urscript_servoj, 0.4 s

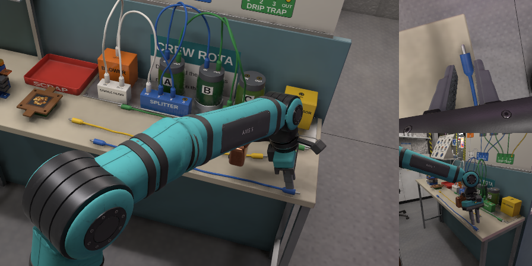R joints 16 12 96 -18 65 -110, 752 -266 48, 6 -30 -95, -98 -18 0, 23. Camera -41 -331 860, 69 29 -67, 45 -89 7
servoj([0.2838, 0.2109, 1.6757, -0.3098, 1.1262, -1.9200])
rq_move(201)

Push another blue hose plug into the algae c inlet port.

servoj([0.2848, 0.2221, 1.7184, -0.3165, 1.0736, -1.9118])
